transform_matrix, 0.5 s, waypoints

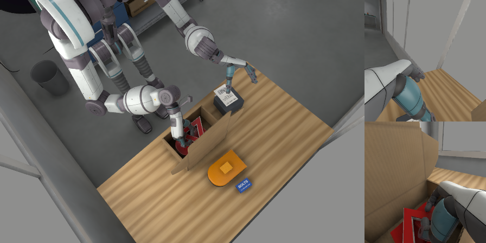R 640 -76 68, 52 26 -82, 45 -89 0, 10, tips 25 36 134, 26 75 136, 9 56 78. L 641 261 193, 67 -25 -70, -35 -94 0, 119, tips 21 14 152, 30 -128 154, 5 -129 155. Base. Camera 961 -348 1287, -32 23 -92, 68 73 -5
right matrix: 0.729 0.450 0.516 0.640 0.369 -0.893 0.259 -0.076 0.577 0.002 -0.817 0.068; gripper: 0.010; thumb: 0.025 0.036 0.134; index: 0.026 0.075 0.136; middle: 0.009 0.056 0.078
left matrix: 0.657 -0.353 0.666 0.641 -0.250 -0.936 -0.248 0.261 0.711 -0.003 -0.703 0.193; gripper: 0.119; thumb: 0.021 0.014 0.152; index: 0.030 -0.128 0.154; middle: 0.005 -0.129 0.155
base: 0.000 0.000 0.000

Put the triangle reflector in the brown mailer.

right matrix: 0.729 0.450 0.517 0.641 0.368 -0.893 0.259 -0.076 0.578 0.002 -0.816 0.058; gripper: 0.000; thumb: 0.026 0.043 0.131; index: 0.027 0.067 0.132
left matrix: 0.656 -0.354 0.666 0.642 -0.251 -0.935 -0.250 0.262 0.712 -0.004 -0.703 0.193; thumb: 0.022 0.014 0.152
